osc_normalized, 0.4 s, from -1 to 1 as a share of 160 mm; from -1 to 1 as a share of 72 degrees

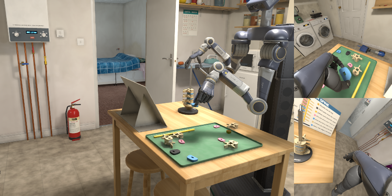R 352 -422 1038, 0 0 -100, 100 0 0, 96, tips 15 -12 123, 21 106 124, 4 106 125, -13 107 122, -28 104 102. L 494 244 927, 47 -8 -88, -18 -98 0, 29, tips 15 -16 124, 15 -74 125, 6 -45 63, -10 -42 56, -22 -42 51. Base. Camera 822 1497 1275, -5 -97 -25, -100 5 1

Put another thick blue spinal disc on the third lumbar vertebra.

[0.000, 0.000, 0.000, 0.000, 0.000, 0.000, -1.00, 0.000, 0.000, 0.000, 0.000, 0.000, 0.000, 0.000, 0.000, 0.000, 0.000, 0.000, 0.000, 0.000, 0.000, 0.000, 0.005, -0.249, 0.131, 0.001, 0.002, -0.218, 0.71, 0.000, 0.000, 0.000, 0.000, 0.000, 0.000, 0.000, 0.000, 0.000, 0.000, 0.000, 0.000, 0.000, 0.000, 0.000, 0.000, 0.000, 0.000]
